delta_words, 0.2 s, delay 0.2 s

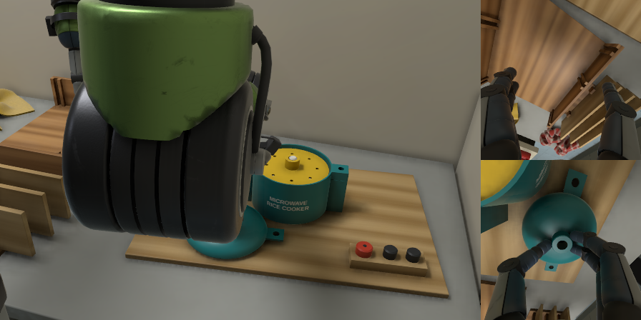R -10 482 631, 1 100 -8, 21 -8 -98, 27, tips 0 -23 145, 12 22 146, -12 21 147. L -278 354 827, 2 100 8, 18 7 -98, 126, tips 0 75 145, 12 -74 147, -12 -74 147. Base. Camera 1340, 1 52 85, 100 -3 0

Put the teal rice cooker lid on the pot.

R up 7 away 1 tipaway 0 close 20t500514496i500489497m500489497 L right 0 tipaway 0 B500500500
